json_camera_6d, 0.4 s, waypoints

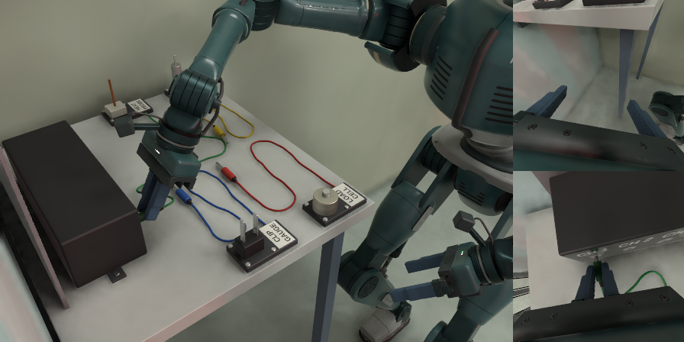R -179 63 782, -40 86 31, -59 -51 63, 14. L 264 192 835, -79 32 53, 48 -22 85, 110. Base. Camera 1452, -1 -78 -63
{"right": {"position": [-0.179, 0.063, 0.782], "rotation": [-0.700, -0.067, -0.711, -0.590, -0.505, 0.629], "gripper": 0.014}, "left": {"position": [0.264, 0.192, 0.835], "rotation": [-0.389, -0.921, -0.022, 0.479, -0.223, 0.849], "gripper": 0.110}, "base": [0.000, 0.000, 0.000]}

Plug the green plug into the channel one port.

{"right": {"position": [-0.193, 0.071, 0.775], "rotation": [-0.691, -0.090, -0.717, -0.589, -0.504, 0.631], "gripper": 0.000}, "left": {"position": [0.263, 0.193, 0.835], "rotation": [-0.391, -0.920, -0.023, 0.480, -0.225, 0.848], "gripper": 0.110}, "base": [0.000, 0.000, 0.000]}
